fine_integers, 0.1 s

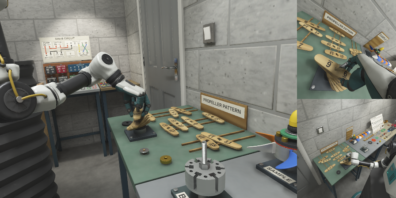R 356 -374 102, 2 -2 -100, 52 -85 2, 28, tips 15 24 124, 24 67 125, 6 66 125, -10 43 56, -22 42 51. Base. Camera -228 -810 322, 82 53 -22, 53 -84 -7
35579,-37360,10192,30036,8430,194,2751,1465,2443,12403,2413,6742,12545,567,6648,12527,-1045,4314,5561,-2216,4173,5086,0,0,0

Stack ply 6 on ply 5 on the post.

35620,-37377,8162,30036,8436,210,1310,1690,4445,11914,2267,5595,12241,538,5716,12202,-1067,4345,5547,-2174,4170,5079,-5,8,0
